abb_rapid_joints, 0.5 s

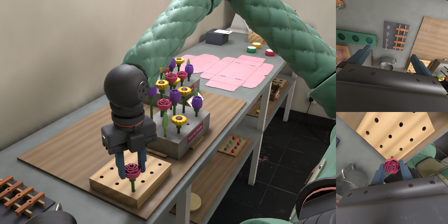R joints 126 8 -105 115 -59 68 -59, 504 194 104, -1 0 -100, -43 -90 0, 39. L joints 130 55 -111 92 112 -102 35, 767 418 279, 0 0 -100, 0 -100 0, 110. Torso joints 469. Camera 102 621 565, 51 -72 -47, -82 -58 0
T_ROB_R: MoveAbsJ [126.4,8.1,-105.2,114.6,-59.1,68.4,-58.7], vmax, fine, tool0;
T_ROB_R: g_MoveTo 38.6;
T_ROB_L: MoveAbsJ [130.1,54.7,-111.0,91.6,112.4,-101.8,35.0], vmax, fine, tool0;
T_ROB_L: g_MoveTo 110.0;
Set_torso [468.6];

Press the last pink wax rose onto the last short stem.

T_ROB_R: MoveAbsJ [130.3,13.2,-101.6,114.3,-54.1,74.4,-61.0], vmax, fine, tool0;
T_ROB_R: g_MoveTo 32.9;
T_ROB_L: MoveAbsJ [130.2,54.8,-110.9,91.8,112.4,-101.8,35.1], vmax, fine, tool0;
